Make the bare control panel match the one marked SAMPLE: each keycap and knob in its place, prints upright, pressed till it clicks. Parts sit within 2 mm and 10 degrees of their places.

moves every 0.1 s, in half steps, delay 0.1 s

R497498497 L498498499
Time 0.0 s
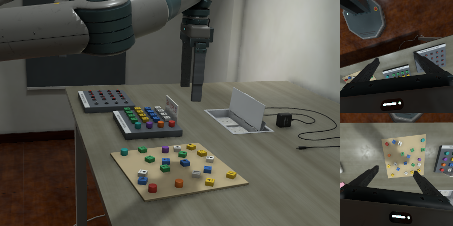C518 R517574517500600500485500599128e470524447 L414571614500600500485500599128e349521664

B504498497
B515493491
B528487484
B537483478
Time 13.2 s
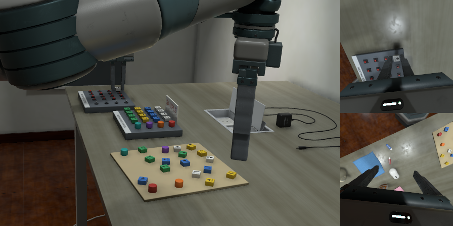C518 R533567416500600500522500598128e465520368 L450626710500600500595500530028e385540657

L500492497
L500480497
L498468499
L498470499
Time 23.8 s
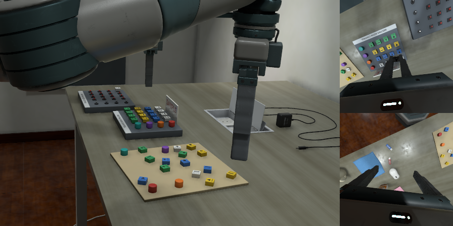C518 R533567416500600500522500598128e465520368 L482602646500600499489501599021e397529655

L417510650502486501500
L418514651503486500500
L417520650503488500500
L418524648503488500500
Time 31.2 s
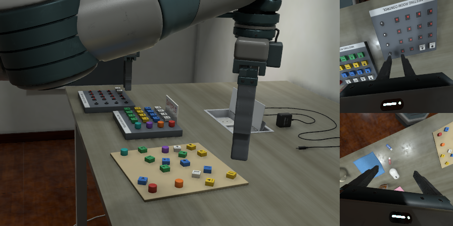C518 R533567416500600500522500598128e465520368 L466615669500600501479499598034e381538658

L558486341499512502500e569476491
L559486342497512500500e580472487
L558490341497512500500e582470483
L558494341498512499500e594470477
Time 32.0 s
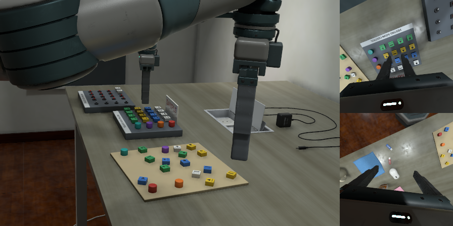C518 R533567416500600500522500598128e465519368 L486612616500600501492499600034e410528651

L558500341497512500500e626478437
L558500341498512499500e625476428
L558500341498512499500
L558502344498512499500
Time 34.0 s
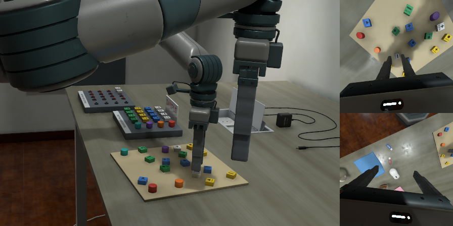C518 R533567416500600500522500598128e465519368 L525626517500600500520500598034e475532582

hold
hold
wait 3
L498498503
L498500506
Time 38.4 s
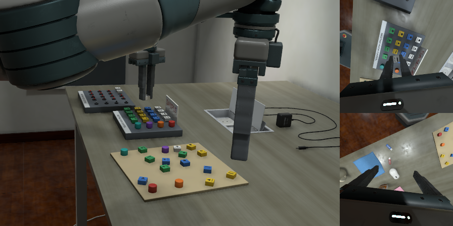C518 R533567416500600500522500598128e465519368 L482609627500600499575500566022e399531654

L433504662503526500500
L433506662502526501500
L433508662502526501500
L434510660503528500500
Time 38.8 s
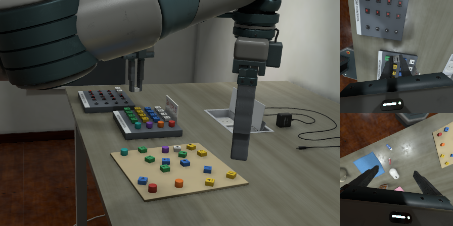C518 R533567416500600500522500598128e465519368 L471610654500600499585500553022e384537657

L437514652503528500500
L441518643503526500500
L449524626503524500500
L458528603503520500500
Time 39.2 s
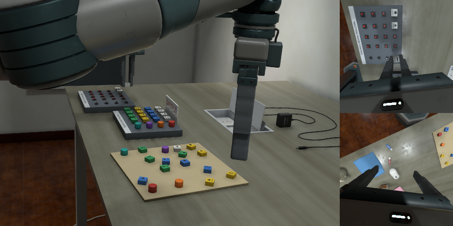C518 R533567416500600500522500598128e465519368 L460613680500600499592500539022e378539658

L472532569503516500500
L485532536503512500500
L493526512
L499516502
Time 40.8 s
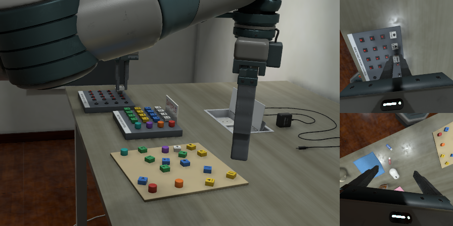C518 R533567416500600500522500598128e465519368 L456621691500600500595500530022e378540658

L498510499
L497522500
L497528500
L500524500
L500514497
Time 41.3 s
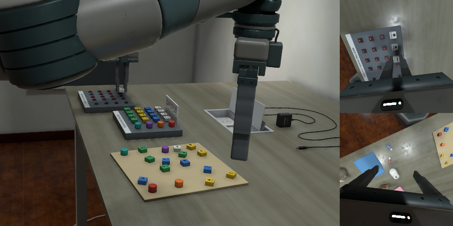C518 R533567416500600500522500598128e465519368 L456624691500600500595500530022e379540658

L500506497
hold
L498500499500500500510
L498498499500500500507
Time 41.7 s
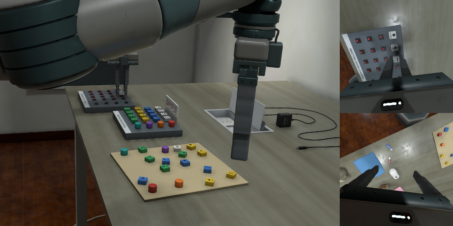C518 R533567416500600500522500598128e465519368 L456626691500600500595500530022e379540658

hold
hold
L498494499
L498482499
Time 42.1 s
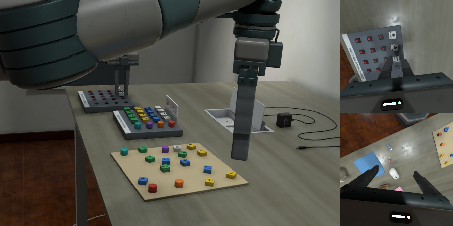C518 R533567416500600500522500598128e465519368 L456626691500600500595500530029e380540658

L498470499
L498470496
hold
L498490496
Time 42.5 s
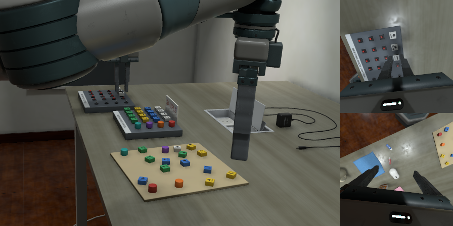C518 R533567416500600500522500598128e465519368 L456622691500600500595500530029e379540658

hold
hold
L498496499500500500481
hold
hold
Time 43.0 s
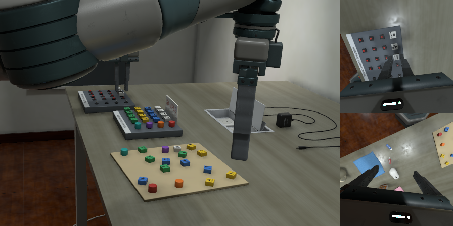C518 R533567416500600500522500598128e465519368 L456622691500600500595500530009e379540658

hold
L500502497
L498508496
L497514498
L498516499
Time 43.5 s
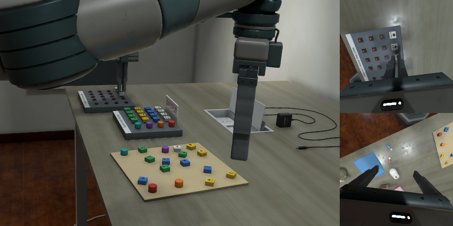C518 R533567416500600500522500598128e465519368 L456623691500600500595500530009e379540658

L498516499
L498518499
L498520499
L498520499
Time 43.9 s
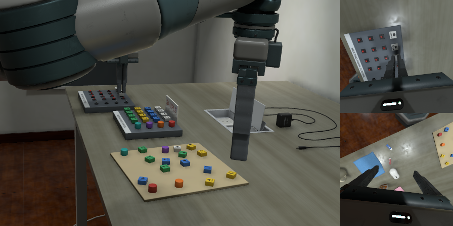C518 R532567416500600500522500598128e465519368 L456624691500600500595500530009e379540658

hold
hold
L500500497
L502482491500498500500
L513468465500492500500
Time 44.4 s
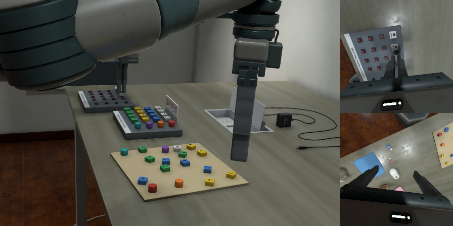C518 R533567416500600500522500598128e465520368 L456624691500600500595500530009e379540658

L526458435501484498525
L538458401501474498500
L549466377500464500500
L558474361498460499500
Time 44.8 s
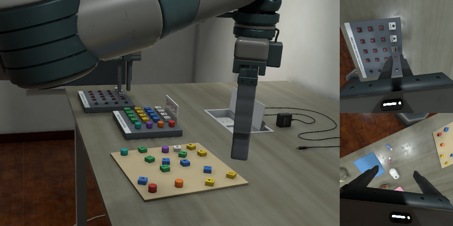C518 R533567416500600500522500598128e465519368 L461619680500600501592499540034e379540658

L562482352497458500500e553486492
L563486348497456500500e564482490
L565488344497456500500e577478487
L564490343498456499500
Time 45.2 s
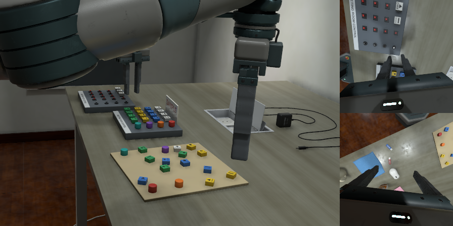C518 R533567417500600500522500598128e465519368 L472616656500600501579500561034e389537657

L565492344498456499500
L564494343500456500500
L564496343499456502500
L565498344498458499500e618482458
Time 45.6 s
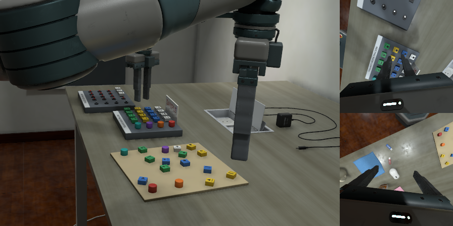C518 R533567416500600500522500598128e465519368 L483615630500600501561499579034e405535653

L565500344498458499500
L564502346498456499500
L564504343498456499500
L564506343498456499500e626496424
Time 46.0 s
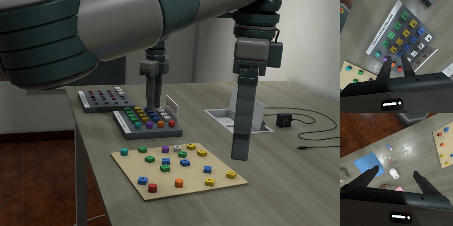C518 R533567416500600500522500598128e465519368 L494615604500600501539499592034e424532644

L563510345498456499500e621492418
L561512351498456499500
L557516358498458499500
L551522374498462499500
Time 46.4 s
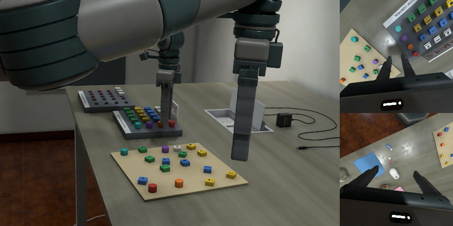C518 R533567416500600500522500598128e465519368 L505617578500600501515499599034e444531630

L543528395498466499500
L527534430498474499500
L516534462498482499500
L504528485e515512484
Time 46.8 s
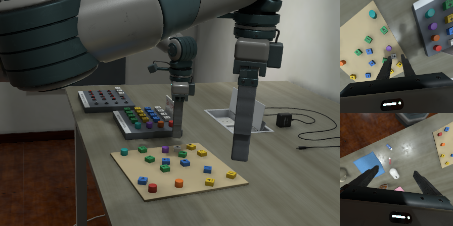C518 R533567416500600500522500598128e465519368 L512622562499600501496499600034e454535620

L500516497
L498506499
hold
hold
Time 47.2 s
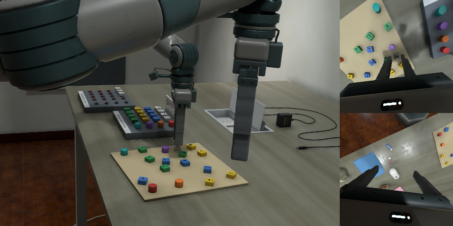C518 R533567416500600500522500598128e465519368 L513626561500600500493500600034e455535619

L499500502
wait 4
L496498502
hold
hold
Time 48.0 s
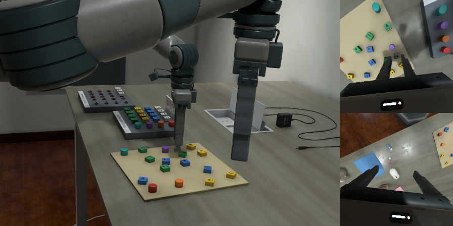C518 R533567416500600500522500598128e465519368 L513626561500600500493500600034e455535620

hold
L499512502
L497524500
L497534500
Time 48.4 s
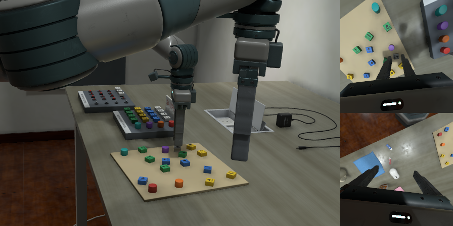C518 R533567416500600500522500598128e465519368 L512627561500600500493500600034e455536620

L497532500
L497522500
L497512500
hold
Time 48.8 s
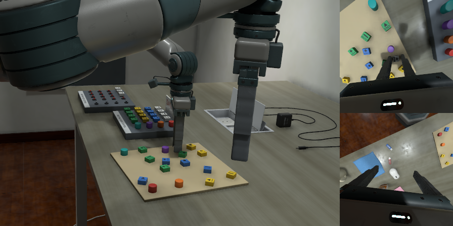C518 R533567416500600500522500598128e465519368 L512632562500600500493500600034e455539619

L498502499500500500466
hold
hold
L499498502
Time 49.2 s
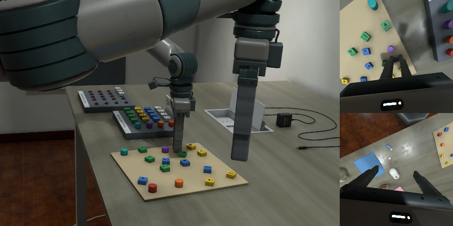C518 R533567416500600500522500598128e465519368 L512633561500600500493500600021e455539619

L499494502
L499482502
L496466505501502498500
L487448520501508498500
L477434545500516500500
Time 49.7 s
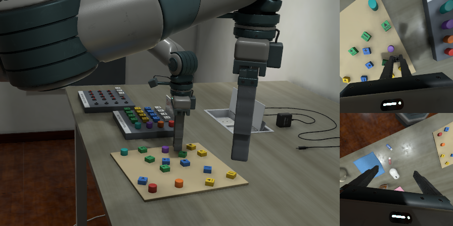C518 R533567416500600500522500598128e465519368 L512629562500600500494500600021e454537620

L465432578500528500500e446468557
L452440606499536502500e424470573
L444450626500540500500e408476581
L437462635500542503500
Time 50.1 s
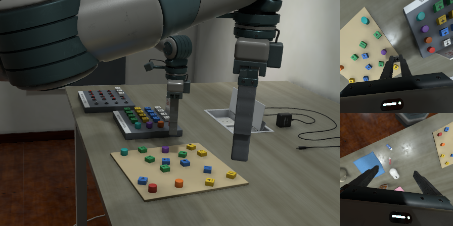C518 R533567416500600500522500598128e465519368 L507619575501600500510500599022e442532632

L435470638502542501500
L435476641502542501500
L433482642502544501500
L434484643502544501500e391508556
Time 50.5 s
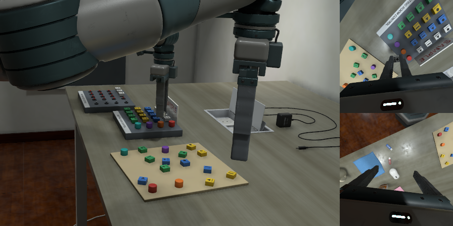C518 R533567416500600500522500598128e465519368 L496614598500600500534500594022e423532645

L434488643502544501500e396504547
L435490641500542500500
L434494640500542500500
L435494641502542501500
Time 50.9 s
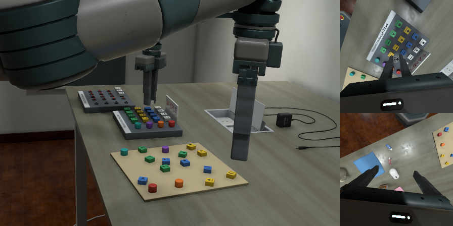C518 R533567416500600500522500598128e465520368 L485612623500600499557500582022e404534653

L434498643503544500500
L434500643503544500500
L433502642502544501500
L434504640502544501500
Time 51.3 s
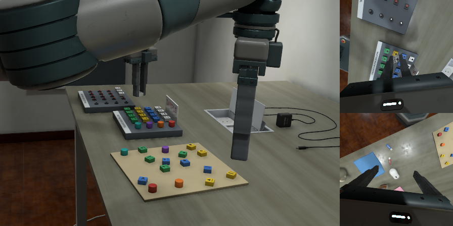C518 R533567416500600500522500598128e465519368 L475612647500600500576500565022e388537657

L435508638503544500500
L437512635503542500500
L441518623503538500500
L451522603503534500500
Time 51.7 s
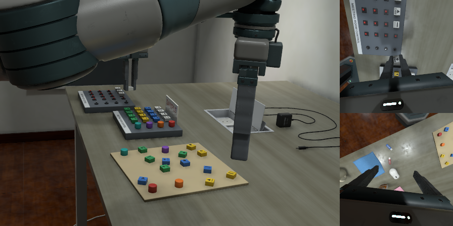C518 R533567416500600500522500598128e465519368 L464614670500600499589500545022e379539658

L466528569503526500500
L481530539503518500500
L492524514
L498516503
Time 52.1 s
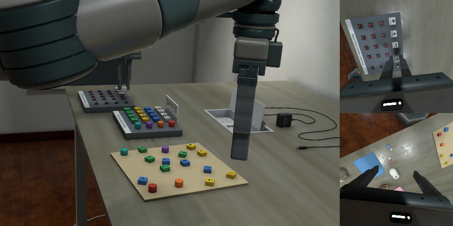C518 R533567416500600500522500598128e465520368 L459619682500600500595500531022e378540658

L498506499500502500500
hold
hold
hold
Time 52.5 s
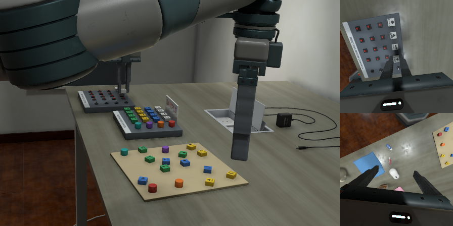C518 R533567416500600500522500598128e465520368 L459621682500600500595500530022e378540658

hold
hold
L500496497
L499496494
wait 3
L499510502
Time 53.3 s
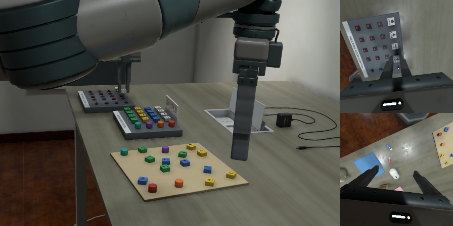C518 R533567416500600500522500598128e465520368 L459621681500600500595500530022e378540658

L499522502
L499526502
L497522500
L498514499
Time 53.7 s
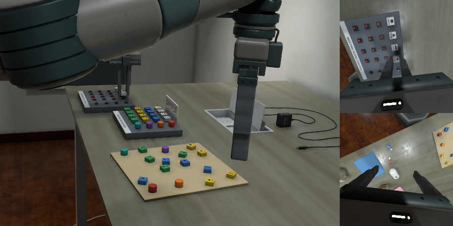C518 R533567416500600500522500598128e465520368 L459625682500600500595500530022e379541658

hold
hold
L498500499500500500510
L498498499500500500507
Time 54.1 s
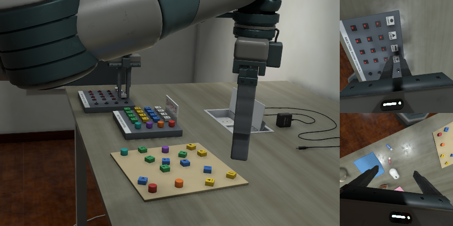C518 R533567416500600500522500598128e465520368 L459626682500600500595500530026e379541658

hold
hold
L498494496
L498482496
